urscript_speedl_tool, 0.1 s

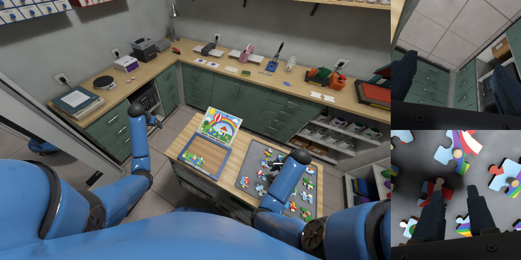R 461 757 245, -1 100 0, -13 0 99, 30. L -269 654 515, 4 94 34, -99 0 12, 94. Base. Camera 822, 0 81 59, 100 0 0

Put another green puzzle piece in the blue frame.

speedl(in_tool([-0.264, -0.074, 0.003, -0.01, 0.00, 0.32]), a=5) # right
rq_move(173) # right
speedl(in_tool([0.000, 0.000, 0.000, 0.00, 0.00, 0.00]), a=5) # left
rq_move(0) # left
set_base([0.000, 0.000, 0.00])
